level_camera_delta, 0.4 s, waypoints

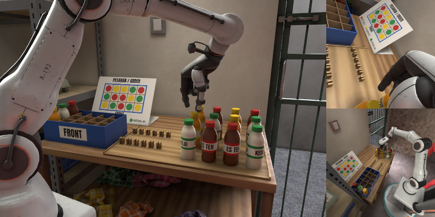R 108 205 856, -1 100 0, -45 -1 89, 30, tips 21 31 176, 21 103 178, 9 61 105, -14 57 94, -30 55 85. Camera 379, 0 25 97, 100 0 0

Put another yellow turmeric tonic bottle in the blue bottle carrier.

R511500499500500499500t500500500i500499500m500500500r500500500l500500500
